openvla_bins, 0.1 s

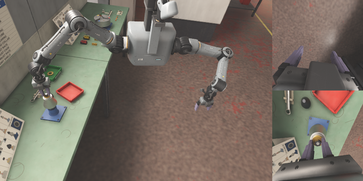R -596 19 1195, -8 69 72, 97 -12 22, 27. L 536 148 1474, -8 69 72, -99 1 -12, 94. Base. Camera 2043, 8 -69 -72

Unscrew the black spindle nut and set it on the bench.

128 128 128 126 144 145 0 128 128 128 128 128 128 255 128 128 128
